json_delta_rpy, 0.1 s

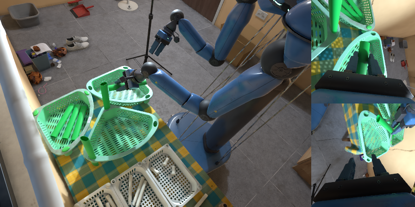R 430 -228 211, 42 43 -80, 57 56 60, 50. L 597 11 152, 66 -10 -74, 33 -85 41, 31. Base. Camera 457 650 922, -7 -58 -81, -99 -6 13

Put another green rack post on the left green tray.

{"left": {"position": {"x": -15.6, "y": 12.4, "z": 11.0}, "rotation": {"roll": -5.6, "pitch": 0.8, "yaw": 6.5}, "grip": 0.30}}
